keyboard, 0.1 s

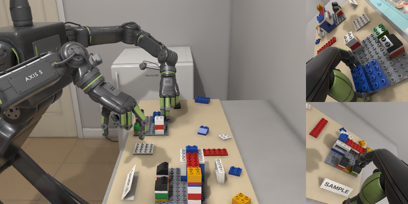R -92 338 663, 0 100 1, 98 0 -21, 84, tips 14 -3 124, 23 96 126, 6 96 126, -10 40 66, -22 39 59. L 27 459 1056, -1 100 0, 4 0 100, 58, tips 15 -8 124, 24 -81 125, 6 -81 125, -10 -42 57, -22 -41 52. Base. Camera 1312, -2 36 93, 100 5 0

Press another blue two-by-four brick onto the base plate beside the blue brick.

L> x14 ring 0 -1 -1
